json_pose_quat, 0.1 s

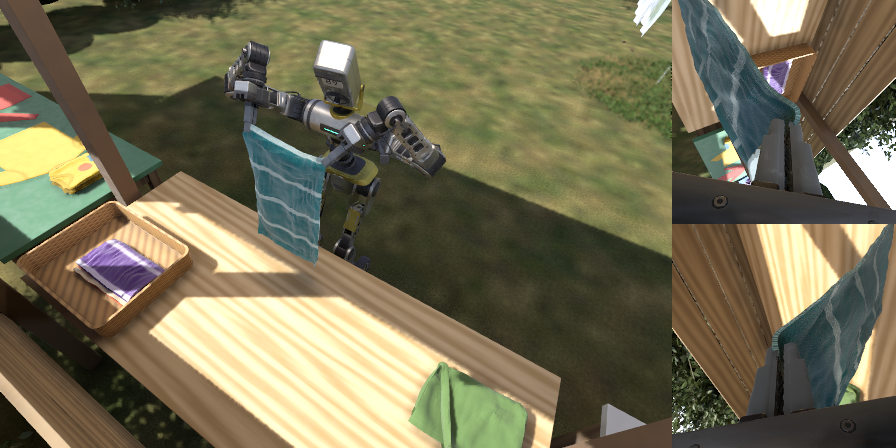R 501 -68 1353, 61 23 -76, -78 1 -62, 3. L 508 209 1358, 52 -55 -65, 78 -1 63, 3. Base. Camera 1137 570 1936, -59 -30 -75, -51 86 6
{"right": {"position": [0.501, -0.068, 1.353], "rotation": [0.313, -0.685, 0.639, -0.152], "gripper": 0.003}, "left": {"position": [0.508, 0.209, 1.358], "rotation": [0.416, 0.710, 0.567, 0.033], "gripper": 0.003}, "base": [0.000, 0.000, 0.000]}

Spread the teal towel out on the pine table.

{"right": {"position": [0.526, -0.069, 1.350], "rotation": [0.335, -0.677, 0.629, -0.182], "gripper": 0.004}, "left": {"position": [0.534, 0.208, 1.355], "rotation": [0.432, 0.711, 0.551, 0.061], "gripper": 0.004}}
